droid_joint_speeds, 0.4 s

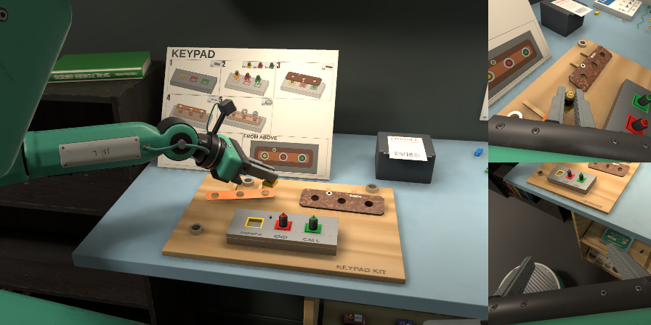R joints 0 61 40 143 -77 89 2, 374 -319 184, 49 55 -68, 72 -69 -4, 110. L joints 86 29 -91 81 -84 27 -12, 771 -1 79, 47 -72 -51, -84 -54 -1, 14. Torso joints 531. Camera 0 -205 523, 84 28 -46, 30 -95 -3

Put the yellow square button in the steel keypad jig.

[0.00, 0.01, 0.00, 0.00, 0.00, -0.01, 0.00, 0.00, 0.00, 0.21, -0.04, 0.81, -1.83, 0.24, 2.11, 1.00, -0.002]
